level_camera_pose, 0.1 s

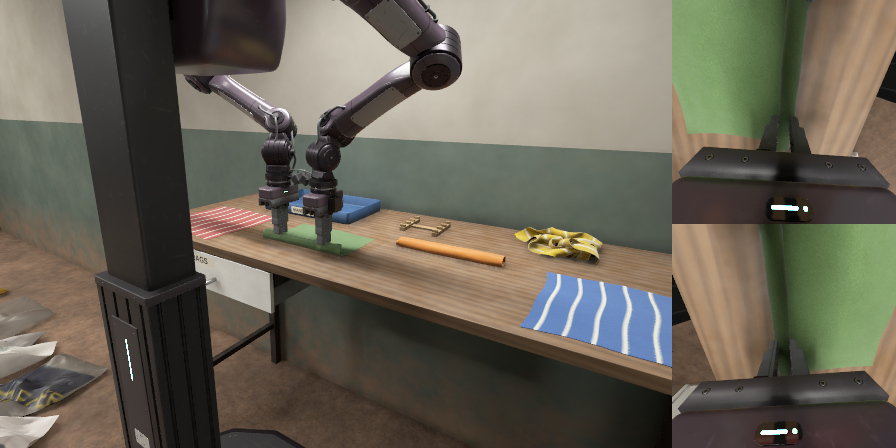R -30 319 949, 0 100 0, 55 0 83, 16. L -151 318 1031, 0 100 0, -55 0 -83, 15. Base. Camera 1202, 0 28 96, 100 0 0
R493580487500600500555500583016 L462579508500600500445500417015 B500500500

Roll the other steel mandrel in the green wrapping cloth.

R494580489501600500555499583013 L463580510500600500445500417015
